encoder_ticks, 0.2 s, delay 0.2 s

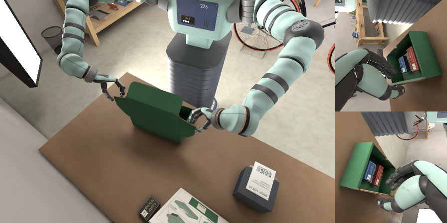R joints 106 54 -122 68 -26 81 -3, 563 -175 195, 36 45 -82, -82 58 -4, 27, tips 13 20 104, 18 60 105, 3 59 105. L joints 101 56 -111 68 -36 82 2, 564 173 194, 36 -45 -82, 82 57 4, 25, tips 13 -21 105, 18 -59 105, 4 -58 105. Torso joints 246. Base. Camera 883 237 761, -49 -27 -83, -42 91 -5
3254,2662,659,2821,1751,2966,2010,27,13,20,104,18,60,105,3,59,105,3192,2683,786,2817,1639,2979,2071,25,13,-21,105,18,-59,105,4,-58,105,246,0,0,2048

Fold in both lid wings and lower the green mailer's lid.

3234,2634,667,2784,1752,2972,2003,17,13,24,104,18,54,105,3,52,105,3177,2652,789,2779,1636,2987,2061,12,13,-27,105,18,-50,105,3,-51,105,246,0,0,2048
